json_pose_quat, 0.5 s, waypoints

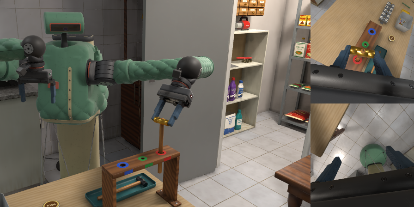R 637 75 296, 0 0 -100, 0 -100 0, 110. L 857 576 318, 59 -40 -70, -56 -83 0, 54. Camera 1803 575 685, -95 -3 -31, -4 100 3
{"right": {"position": [0.637, 0.075, 0.296], "rotation": [0.001, 1.000, 0.000, -0.001], "gripper": 0.110}, "left": {"position": [0.857, 0.576, 0.318], "rotation": [0.115, 0.882, -0.269, 0.369], "gripper": 0.054}}

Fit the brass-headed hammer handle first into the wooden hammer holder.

{"right": {"position": [0.638, 0.075, 0.296]}, "left": {"position": [0.857, 0.576, 0.236], "gripper": 0.044}}
